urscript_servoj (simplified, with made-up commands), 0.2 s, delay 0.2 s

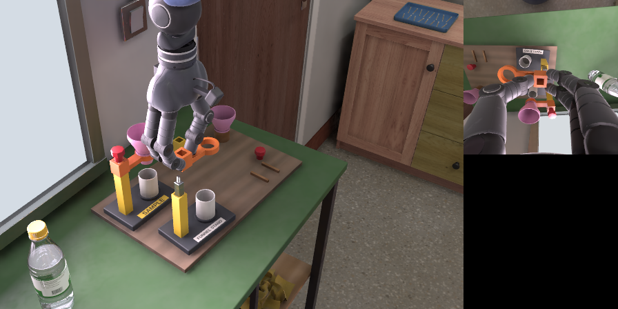R joints -32 133 30 120 -62 25 99, 640 -392 222, 1 0 -100, 64 77 0, 20, tips 0 -23 176, 15 19 178, -15 19 178. Torso joints 607. Base. Camera 552 358 804, 0 -79 -62, -100 -1 2
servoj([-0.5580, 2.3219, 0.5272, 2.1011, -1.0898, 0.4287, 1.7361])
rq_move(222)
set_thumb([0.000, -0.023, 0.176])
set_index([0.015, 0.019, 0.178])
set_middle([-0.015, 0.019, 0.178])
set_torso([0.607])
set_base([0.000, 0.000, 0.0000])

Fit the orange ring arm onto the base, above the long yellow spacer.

servoj([-0.5831, 2.3336, 0.5385, 2.0981, -1.0728, 0.4132, 1.7797])
rq_move(247)
set_thumb([0.000, -0.004, 0.169])
set_index([0.015, 0.006, 0.174])
set_middle([-0.015, 0.005, 0.173])
set_base([0.000, 0.000, 0.0001])
